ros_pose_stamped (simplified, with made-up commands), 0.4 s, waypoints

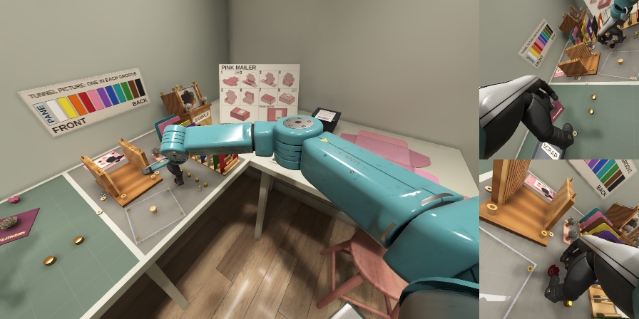R 665 -45 21, -5 0 -100, 100 8 -5, 21, tips 17 22 106, 17 72 108, 6 44 74. L 506 321 202, 0 0 -100, -97 23 0, 38, tips 15 -11 114, 15 -83 115, 6 -43 74. Base. Head -28 40. Camera 192 -40 460, 68 -36 -64, -47 -88 0
right_pose: {position: {x: 0.6645, y: -0.0449, z: 0.0207}, orientation: {x: -0.679, y: -0.734, z: 0.019, w: 0.019}}
right_gripper: {position: 0.0211}
right_thumb: {thumb_x: 0.0169, thumb_y: 0.0217, thumb_z: 0.1061}
right_index: {index_x: 0.0167, index_y: 0.0719, index_z: 0.1076}
right_middle: {middle_x: 0.0061, middle_y: 0.0437, middle_z: 0.0740}
left_pose: {position: {x: 0.5059, y: 0.3206, z: 0.2025}, orientation: {x: -0.622, y: 0.783, z: 0.000, w: 0.000}}
left_gripper: {position: 0.0378}
left_thumb: {thumb_x: 0.0150, thumb_y: -0.0105, thumb_z: 0.1139}
left_index: {index_x: 0.0149, index_y: -0.0832, index_z: 0.1152}
left_middle: {middle_x: 0.0061, middle_y: -0.0435, middle_z: 0.0741}
base: {forward: 0.0000, left: 0.0000, turn_left: 0.000}
head: {pan: -0.489, tilt: 0.698}

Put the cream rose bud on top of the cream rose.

right_pose: {position: {x: 0.6646, y: -0.0453, z: 0.0081}, orientation: {x: -0.679, y: -0.734, z: 0.019, w: 0.019}}
right_gripper: {position: 0.0208}
right_thumb: {thumb_x: 0.0172, thumb_y: 0.0219, thumb_z: 0.1061}
right_index: {index_x: 0.0167, index_y: 0.0723, index_z: 0.1075}
right_middle: {middle_x: 0.0062, middle_y: 0.0438, middle_z: 0.0739}
left_pose: {position: {x: 0.5058, y: 0.3204, z: 0.2023}, orientation: {x: -0.622, y: 0.783, z: 0.000, w: 0.000}}
left_gripper: {position: 0.0376}
left_thumb: {thumb_x: 0.0149, thumb_y: -0.0105, thumb_z: 0.1139}
left_index: {index_x: 0.0146, index_y: -0.0832, index_z: 0.1156}
left_middle: {middle_x: 0.0061, middle_y: -0.0435, middle_z: 0.0734}
base: {forward: -0.0001, left: 0.0002, turn_left: 0.000}
